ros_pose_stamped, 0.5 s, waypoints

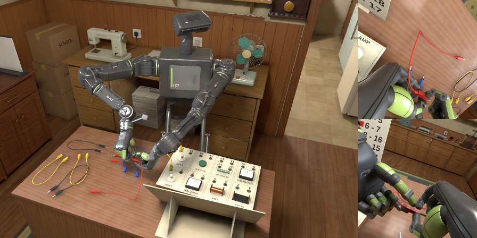R 544 -212 905, 26 31 -92, 93 -32 16, 1, tips 18 35 107, 19 57 108, 6 45 62, -11 43 56, -22 42 51. L 552 -190 920, -41 -87 -27, -21 -20 96, 13, tips 15 -27 124, 15 -68 125, 6 -43 74, -10 -41 66, -21 -39 60. Base. Camera 1494 65 1827, -81 -6 -58, -8 100 1
right_pose: {position: {x: 0.5444, y: -0.2120, z: 0.9047}, orientation: {x: -0.788, y: -0.580, z: -0.200, w: 0.047}}
right_gripper: {position: 0.0011}
right_thumb: {thumb_x: 0.0178, thumb_y: 0.0350, thumb_z: 0.1068}
right_index: {index_x: 0.0185, index_y: 0.0569, index_z: 0.1079}
right_middle: {middle_x: 0.0062, middle_y: 0.0453, middle_z: 0.0625}
right_ring: {ring_x: -0.0106, ring_y: 0.0426, ring_z: 0.0560}
right_little: {little_x: -0.0222, little_y: 0.0422, little_z: 0.0511}
left_pose: {position: {x: 0.5521, y: -0.1902, z: 0.9200}, orientation: {x: 0.767, y: -0.215, z: -0.098, w: 0.596}}
left_gripper: {position: 0.0134}
left_thumb: {thumb_x: 0.0149, thumb_y: -0.0273, thumb_z: 0.1243}
left_index: {index_x: 0.0148, index_y: -0.0679, index_z: 0.1250}
left_middle: {middle_x: 0.0062, middle_y: -0.0434, middle_z: 0.0744}
left_ring: {ring_x: -0.0097, ring_y: -0.0406, ring_z: 0.0663}
left_little: {little_x: -0.0214, little_y: -0.0389, little_z: 0.0596}
base: {forward: 0.0000, left: 0.0000, turn_left: 0.000}

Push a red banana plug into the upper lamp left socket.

right_pose: {position: {x: 0.5442, y: -0.2118, z: 0.9046}, orientation: {x: -0.788, y: -0.580, z: -0.200, w: 0.047}}
right_gripper: {position: 0.0000}
right_thumb: {thumb_x: 0.0178, thumb_y: 0.0470, thumb_z: 0.0998}
right_index: {index_x: 0.0205, index_y: 0.0463, index_z: 0.1011}
right_middle: {middle_x: 0.0062, middle_y: 0.0446, middle_z: 0.0633}
right_ring: {ring_x: -0.0108, ring_y: 0.0428, ring_z: 0.0557}
right_little: {little_x: -0.0216, little_y: 0.0417, little_z: 0.0511}
left_pose: {position: {x: 0.5595, y: -0.1748, z: 0.9251}, orientation: {x: 0.767, y: -0.215, z: -0.098, w: 0.596}}
left_gripper: {position: 0.0121}
left_thumb: {thumb_x: 0.0149, thumb_y: -0.0274, thumb_z: 0.1243}
left_index: {index_x: 0.0152, index_y: -0.0656, index_z: 0.1258}
left_middle: {middle_x: 0.0061, middle_y: -0.0435, middle_z: 0.0746}
left_ring: {ring_x: -0.0098, ring_y: -0.0407, ring_z: 0.0665}
left_little: {little_x: -0.0212, little_y: -0.0389, little_z: 0.0596}
base: {forward: 0.0000, left: 0.0001, turn_left: 0.000}
